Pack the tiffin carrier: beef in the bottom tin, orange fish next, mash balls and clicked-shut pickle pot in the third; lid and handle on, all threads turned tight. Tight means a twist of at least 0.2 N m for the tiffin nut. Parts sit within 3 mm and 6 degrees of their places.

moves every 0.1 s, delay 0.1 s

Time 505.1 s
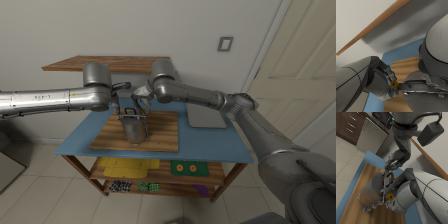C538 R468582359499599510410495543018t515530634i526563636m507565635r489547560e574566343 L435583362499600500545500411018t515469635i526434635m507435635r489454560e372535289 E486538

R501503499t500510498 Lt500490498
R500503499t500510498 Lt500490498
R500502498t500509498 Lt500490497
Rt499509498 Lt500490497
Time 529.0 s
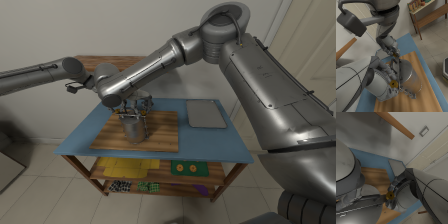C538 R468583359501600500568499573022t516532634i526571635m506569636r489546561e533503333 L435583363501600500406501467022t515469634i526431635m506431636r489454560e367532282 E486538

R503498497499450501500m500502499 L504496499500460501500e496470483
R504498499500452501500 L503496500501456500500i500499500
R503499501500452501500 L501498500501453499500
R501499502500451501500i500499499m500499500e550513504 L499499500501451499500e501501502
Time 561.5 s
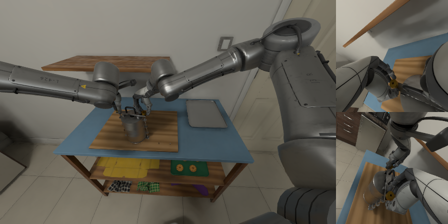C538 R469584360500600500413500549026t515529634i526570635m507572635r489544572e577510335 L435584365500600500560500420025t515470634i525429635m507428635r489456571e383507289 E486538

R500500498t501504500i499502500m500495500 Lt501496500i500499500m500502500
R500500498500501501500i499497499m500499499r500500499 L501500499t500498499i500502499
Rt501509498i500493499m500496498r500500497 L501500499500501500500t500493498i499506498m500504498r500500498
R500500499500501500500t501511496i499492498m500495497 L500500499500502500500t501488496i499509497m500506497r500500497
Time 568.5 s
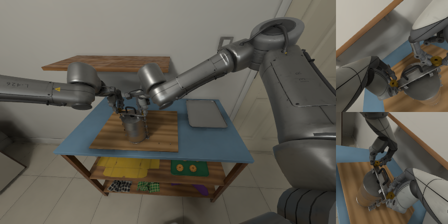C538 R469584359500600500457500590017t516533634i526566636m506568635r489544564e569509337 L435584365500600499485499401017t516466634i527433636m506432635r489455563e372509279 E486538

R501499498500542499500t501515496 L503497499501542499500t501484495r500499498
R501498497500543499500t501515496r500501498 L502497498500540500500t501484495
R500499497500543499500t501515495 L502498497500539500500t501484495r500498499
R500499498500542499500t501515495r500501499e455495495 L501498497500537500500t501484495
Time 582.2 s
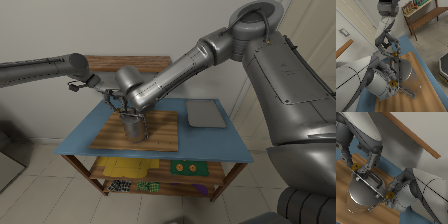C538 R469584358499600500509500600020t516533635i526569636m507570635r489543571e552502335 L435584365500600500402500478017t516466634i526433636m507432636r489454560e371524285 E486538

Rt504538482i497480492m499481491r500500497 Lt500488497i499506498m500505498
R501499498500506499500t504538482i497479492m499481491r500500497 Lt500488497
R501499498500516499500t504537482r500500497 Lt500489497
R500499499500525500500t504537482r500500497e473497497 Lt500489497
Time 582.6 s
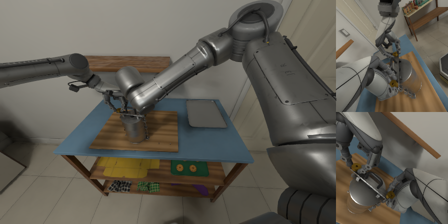C538 R469584358500600500510500600016t516535633i526567635m507567634r489543568e551502335 L435584365500600500402500478018t516467634i526433636m507432636r489454560e371524285 E486538

R500499499500529500500t504537482r500500497 Lt500488497
R500499499500529500500t504537482r500501497 Lt500488497
R500499499500529500500t504537482r500501497 Lt500488497
R501499500500524500500t504536483 Lt500488497
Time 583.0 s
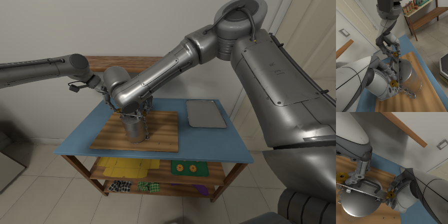C538 R469585358500600500548500588015t516535633i527567635m505566634r489544564e540501334 L435584365500600500402500478018t516467634i526433636m507432636r489454560e371524285 E486538

R501499500500513499500t504536483m500483492r500501498 Lt500489497
Rt504536483 Lt500489497
R501499499500501500500t504535483i495481492r500501499 Lt500489497
Rt503535483r499502499 Lt500489497
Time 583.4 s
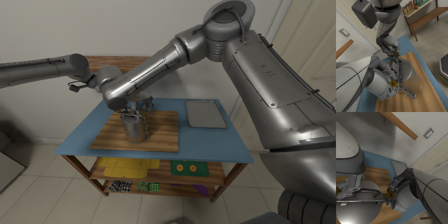C538 R469585358500600500566500575015t516535633i527567635m505566634r489545561e535502333 L435584365500600500402500478018t516466634i526433636m507432636r489454560e371524285 E486538

Rt503535483 Lt500489497
Rt503536483i497480492 Lt500489497
Rt501521492i498488496m501490496 Lt500489497
Rt500502500i500499500m500499500r501499500 Lt500489497
Rt500499500i499501500m500501500 Lt500489497
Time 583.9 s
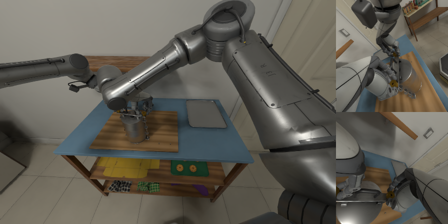C538 R469585358500600500566500575015t516535633i526567635m505566634r488547560e535502333 L435584365500600500402500478018t516467634i526433636m507432636r489454560e371524285 E486538

Lt500489497
Rt500500499i500501499m500501499 Lt500489497
Ri500501500 Lt500489497
Rt500498500i500503500m500503500 Lt500489497
Rt500497500 Lt500489497
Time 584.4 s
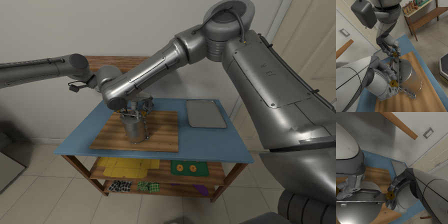C538 R469585358500600500566500575023t515532633i526571635m505570634r489546560e535502333 L435584365500600500402500478018t516467634i526433636m507432636r489454560e371524285 E486538

Lt500489497
R501498500i500499500r500499504 Lt500489497
R501497499500497500500i500499500m501500500r500499506 Lt500489497
R501496499500488500500t500500501r500499506 Lt500489497
R501496499500479500500i500501500m501501501r500499506e517498502 Lt500489497
R502497499500471501500r500499505e525499503 Lt500489497
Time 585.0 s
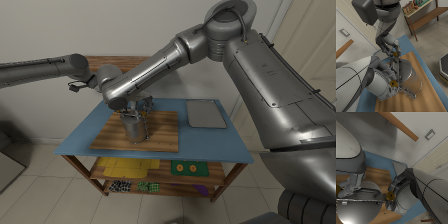C538 R469584358500600500561500580026t515529634i526571635m506571635r489545565e536501333 L435584365500600500402500478018t516467634i526433636m507432636r489454560e371524285 E486538

R502499499500468501500r500499504 Lt500489497
R502501499500470501500 Lt500488497
R501501500500477501500 Lt500488497
R501500499500488500500 Lt500488497
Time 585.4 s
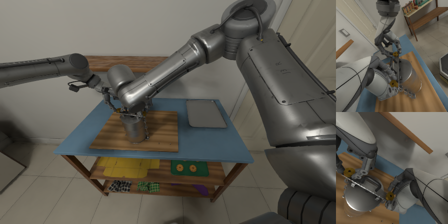C538 R469583358500600500523500597027t515530634i526572635m506572636r490544571e547501335 L435584365500600500402500478018t516467634i526433636m507432636r489454560e371524285 E486538

Lt500488496
Lt500488496
Lt500489497i499505499
Lt500487496i498506498m500506498
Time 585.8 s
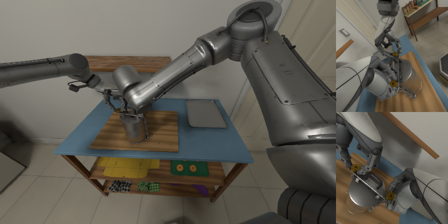C538 R469584358501600500512500599027t515530634i526572635m506572636r490544571e550502335 L435584365500600500402500478018t516467634i526433636m507432636r489454560e371524285 E486538

Lt501484495i498508498m500507497
R501500499500500501500t501503500i500497500m500496500 Lt501484495
R501501499t501505500i500494500m500495500 Lt501484495
R501502499t501505500i500495500m500495500 Lt501484495
Rt500500499i500495500m501500500 Lt501485496
Rt501506498i499497499m500496498 Lt501485496i499507498
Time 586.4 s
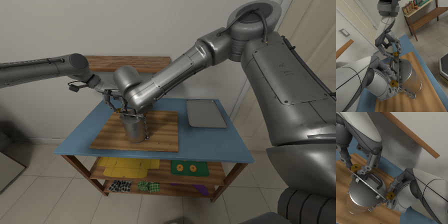C538 R469584358500600500512500599020t515532635i526568636m506569636r490544571e550502335 L435584365500600500402500478017t516467634i525433636m507432635r489454560e371524285 E486538

Rt502522492i498490496m500489495r500500498 Lt501485496
Rt504536485i497483494m499482492r500500497 Lt500485496m500506498
Rt505540481i497481492m499480490r500500497 Lt500486496
R502499499501504501500t505539482r500500497 Lt500487496i499506498m500505498
R502499499501511501500t504538482i497481492r500500497 Lt500487496
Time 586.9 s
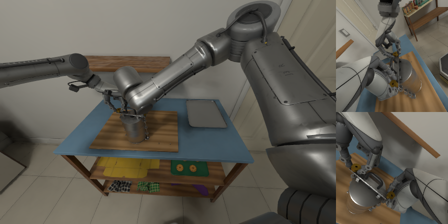C538 R469584358500600500512500599016t516535633i525567635m506568635r490544568e550503335 L435584365500600500402500478018t516467634i526433636m507432636r489454560e371524285 E486538

R501499499500518500500t503532486i498484494m500484493r500500497 Lt500488496
R500499499499520500500t503529488i498486495m500486494r500500497e478497497 Lt500488496
R500499499500521500500t503533486i497485494m500484493r500501497 Lt500486496m500506498
R501499499500521500500t504537483i496483493m499481491r500501497 Lt501484495i498508498m500507497
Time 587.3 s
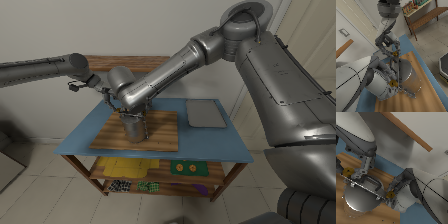C538 R469584358499600500530500596016t516535634i526566635m507568635r490544565e545502335 L435584365500600500402500478018t516467634i526433636m507432636r489454560e371524285 E486538

R501499499500521499500t504538482i496482493 Lt501482494m500508497
R501499500500521499500t504538482r499501498 Lt501482494
R501499499500517500500t504538482 Lt501483495i499509497
R501499499500509500500t504538482m499480490r500502499 Lt501483495
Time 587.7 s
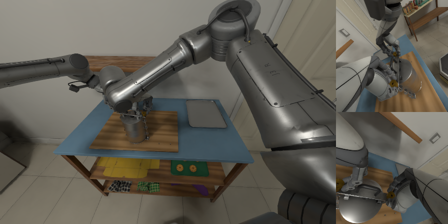C538 R469585358500600500559500581016t516535634i525566635m507568635r489545561e537502333 L435584365500600500402500478017t516466634i526433636m507432636r489454560e371524285 E486538

Rt504538482 Lt501484495
Rt504538482i497483493 Lt501484495i498508498
Rt504537482 Lt501484495m500507497
Rt504537482 Lt501484495
Rt504537483 Lt501484495
Rt502522493i499491497m499489496 Lt500491498i499504499m500504499
Rt500502500i500499500m500499500 Lt500499500i500501500m500501500
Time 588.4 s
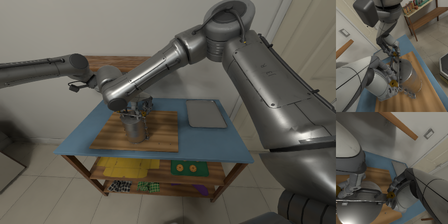C538 R469585358500600500565500576017t516534634i525566635m507568635r489547560e535502333 L435584365500600500402500478018t516466634i526433636m507432636r489454560e371524285 E486538

Rt500499500i500501500m500501500 Lt500501500i500499500m500499500
hold
Rt500500499i499501500m500501500 Lt500500499i500499500m500499500
Rm500501500 Lt500501500i500499500m500499500
Rt500498500i500504500m500504500 Lt499503500i500496500m500497500
Rt500497500m500504500 Lm500496499
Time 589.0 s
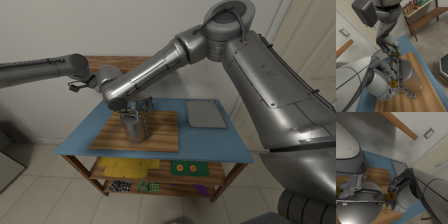C538 R469585358500600500565500576021t515531634i525568635m507570636r489547560e535502333 L435584365500600500402500478021t516468634i526431636m507430636r489454560e371524285 E486538

Li500498500m500497500
Ri500501500m500499500r500498503 Lt500499500i500498500m500499500r500501503
Rm500499500r500497507 Lt500499500i500498499m500501500
R502498499500501501500r500497507 L501498499r500501502
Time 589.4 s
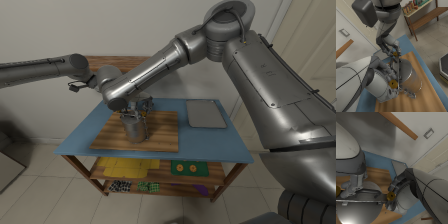C538 R469585358500600500565500576028t515529634i525572635m507574636r489546561e535502333 L435584365500600500402500478027t515471634i526428636m507426636r489454561e371524285 E486538

R502497498500498501500r500499506 L502497499500499500500
R502496497500489500500r500500504 L502497499500494500500i500497500
R502496497500476500500r500500503 L503497498500484501500
R503497498500459500500r500500502e536500505 L503497497501470501500i500498501
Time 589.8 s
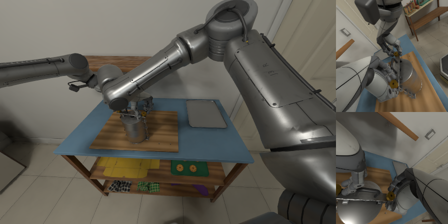C538 R469584358499600500561500579027t515529634i525572635m507573636r489544569e537501333 L435584365500600500403500475026t515470634i526427635m507427635r489455563e371524285 E486538

R503498498500451500500 L504496497501461501500i500500501r500501503
R503498499501453501500 L504497499501459500500t500501500i500502500r500501506e507461485
R502499500501458501500 L503498501501461499500r500501506e514461491
R502499501500460501500 L501499501500461499500r500501505e509479496
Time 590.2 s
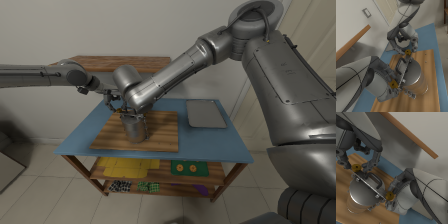C538 R469583358500600500504500600027t515529634i525572635m507573636r489544571e553502335 L436583365499600500427499432027t515470634i526426636m507427635r489456565e370511278 E486538

R501499501500459501500 L500499501500459500500i500501500e499504502
R500499501500457501500 L498499501501456500500r500500502
R500501500500458501500e532510499 L498501500501452500500
R501502499500462501500 L501503497501450500500
